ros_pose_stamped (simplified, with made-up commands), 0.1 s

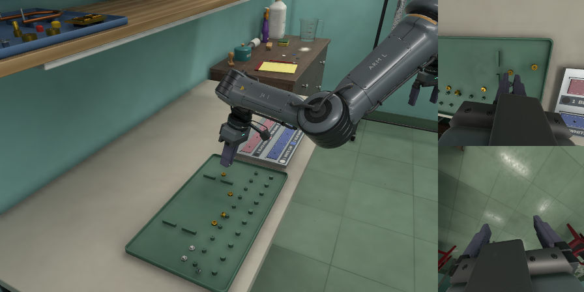R 527 -270 76, 0 0 -100, 0 -100 0, 94. L 317 622 56, 0 26 -97, 66 -73 -19, 12. Base. Camera -503 835 627, 83 -19 -52, -23 -97 -1
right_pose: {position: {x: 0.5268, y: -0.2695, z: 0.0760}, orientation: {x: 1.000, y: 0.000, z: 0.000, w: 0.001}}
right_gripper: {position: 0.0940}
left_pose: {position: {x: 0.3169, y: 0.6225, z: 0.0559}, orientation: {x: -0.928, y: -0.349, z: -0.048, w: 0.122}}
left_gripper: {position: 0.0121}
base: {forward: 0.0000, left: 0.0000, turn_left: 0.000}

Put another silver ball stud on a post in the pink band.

right_pose: {position: {x: 0.5268, y: -0.2682, z: 0.0759}, orientation: {x: 1.000, y: 0.000, z: 0.000, w: 0.000}}
left_pose: {position: {x: 0.3100, y: 0.6307, z: 0.0573}, orientation: {x: -0.949, y: -0.300, z: 0.004, w: 0.096}}
left_gripper: {position: 0.0072}
base: {forward: 0.0000, left: 0.0001, turn_left: 0.000}
